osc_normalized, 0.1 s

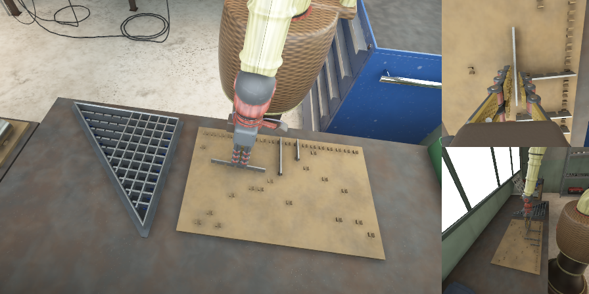R 446 -8 67, 0 0 -100, -100 -6 0, 12. Camera 856 15 714, -55 -11 -83, -26 97 4

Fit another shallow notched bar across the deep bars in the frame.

[0.000, 0.000, 0.000, 0.000, 0.000, 0.000, 0.82]
